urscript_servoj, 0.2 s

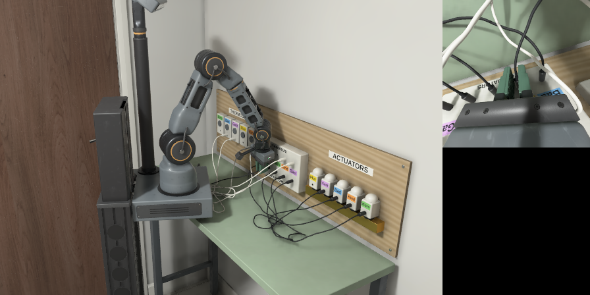R joints -14 18 130 30 28 -37, 404 133 119, 7 26 -96, -42 88 21, 12. Torso joints 576. Base. Camera 68 -1516 837, 9 93 -35, 99 -10 0
servoj([-0.2506, 0.3148, 2.2676, 0.5292, 0.4808, -0.6372])
rq_move(224)
set_torso([0.576])
set_base([0.000, 0.000, 0.0000])

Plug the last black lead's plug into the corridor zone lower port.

servoj([-0.2495, 0.3087, 2.2749, 0.5291, 0.4810, -0.6382])
rq_move(183)
